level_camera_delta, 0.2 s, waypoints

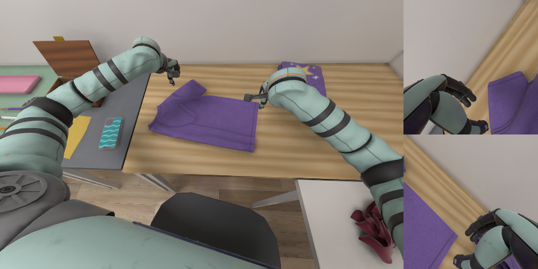R 198 430 365, 2 100 6, 25 -6 97, 34, tips 13 17 104, 18 63 105, 4 63 106. L -128 430 496, 1 100 6, -26 6 -97, 34, tips 12 -16 104, 18 -63 105, 3 -63 105. Base. Head 15 52. Camera 537, -4 88 48, 100 4 0

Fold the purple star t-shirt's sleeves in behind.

R504510523498500501500t500500500i500500500m500500500 L519510525498499500501t500500500i500500500m500500500 B500500500
